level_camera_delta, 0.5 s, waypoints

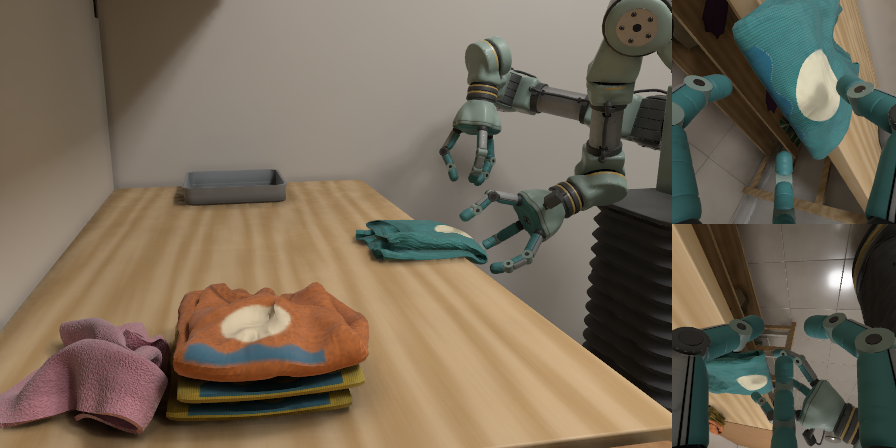R 264 212 1235, -17 96 -24, 91 5 -42, 39, tips 0 -27 146, 24 14 146, -24 14 146. L 242 291 1019, -89 42 -17, -42 -91 -7, 95, tips 0 56 147, 48 -28 147, -48 -28 146. Base. Camera 289, 0 24 97, 100 0 0

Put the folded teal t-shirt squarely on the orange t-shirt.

R500500500500500500501t500500500i500500500m500500500 L457501491500500500501t500500500i500500500m500500500 B500500500
